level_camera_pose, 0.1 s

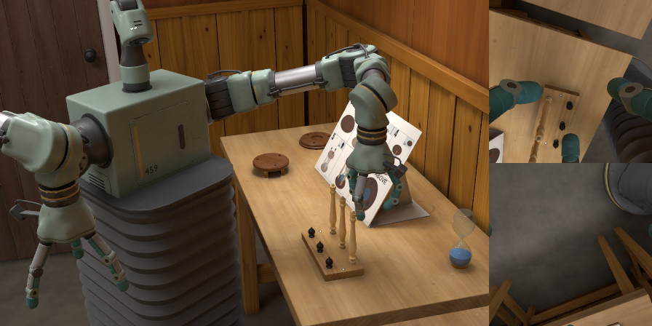R -314 591 866, 0 100 0, 73 0 69, 142, tips 0 -82 147, 71 41 147, -71 41 147. L 227 647 1165, -1 100 0, -53 -1 -85, 64, tips 0 45 146, 33 -18 146, -32 -18 146. Base. Camera 1710, -2 42 91, 100 6 0
R422648467500600500573500569142t500500500i500500500m500500500 L557662541499600500447499415064t500500500i500500500m500500500 B500500500

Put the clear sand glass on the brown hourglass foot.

L573664551500600500453500412065t500499501i505496501m494497501
